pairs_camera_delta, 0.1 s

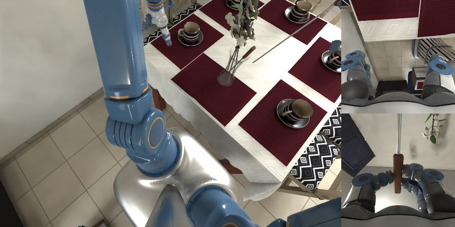R 439 -287 361, -34 -93 14, -87 25 -43, 11, tips 0 -18 107, 15 15 109, -15 16 109. L -57 -363 692, 0 36 93, 68 68 -26, 115, tips 0 72 116, 15 -71 117, -15 -71 117. Camera 755, 0 -36 -93

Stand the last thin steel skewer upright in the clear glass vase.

R: position x=+2 y=-13 z=+0 rotation rx=+4.0 ry=-2.4 rz=-7.6 grip=-11 thumb thumb_x=+0 thumb_y=+7 thumb_z=-4 index index_x=+0 index_y=-6 index_z=-4 middle middle_x=+0 middle_y=-6 middle_z=-3 | L: position x=+0 y=+0 z=+0
